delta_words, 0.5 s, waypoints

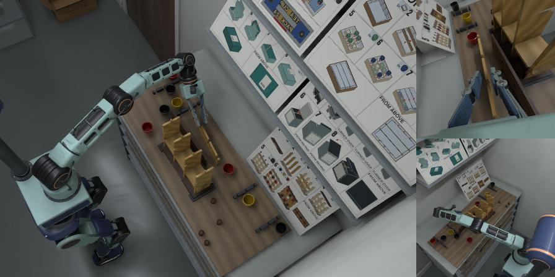R 79 1605 847, 29 71 -64, -90 -2 -43, 24. Base. Camera 1744, 6 90 43, 100 -7 0

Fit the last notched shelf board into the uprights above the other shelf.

R right 12 down 75 near 20 tipright 1
